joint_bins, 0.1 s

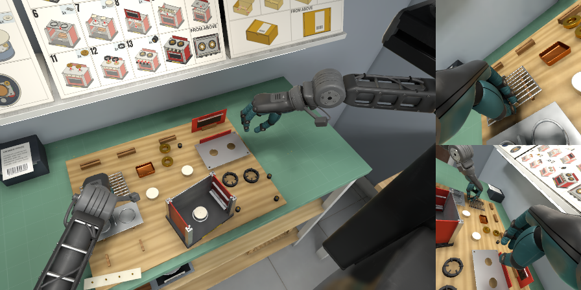R joints 48 76 -64 125 76 -31 -4, 471 -192 212, 18 20 -96, 62 74 27, 15, tips 15 32 125, 24 62 125, 7 62 125, -10 40 66. L joints 28 45 -51 99 23 -53 44, 566 225 37, 6 0 -100, -99 12 -6, 0, tips 15 -39 124, 24 -52 125, 6 -51 126, -10 -40 60. Torso joints 540. Base. Camera 113 222 798, 48 -39 -79, -55 -83 9

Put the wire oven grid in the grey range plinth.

128 128 128 128 128 128 128 41 128 128 128 128 128 128 128 128 128 128 128 128 129 130 129 132 130 125 127 0 128 128 128 128 128 128 128 128 128 128 127 127 128 128 128 128
